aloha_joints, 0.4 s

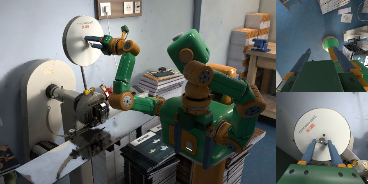R joints 108 0 11 105 101 84 13, 223 -451 455, 16 -99 0, -67 -11 -74, 41. L joints 157 19 -138 55 -32 115 -158, 337 181 252, 0 0 -100, 0 -100 0, 80. Torso joints 647. Camera 813 495 656, -63 -69 -37, -74 68 -1
[2.747, 0.323, -2.409, 0.968, -0.552, 2.005, -2.754, 1.00, 1.882, -0.004, 0.197, 1.835, 1.757, 1.466, 0.232, 0.52, 0.647]

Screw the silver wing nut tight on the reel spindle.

[2.750, 0.325, -2.409, 0.972, -0.551, 2.005, -2.752, 1.00, 1.889, -0.061, 0.245, 1.844, 1.719, 1.403, 1.107, 0.40, 0.647]
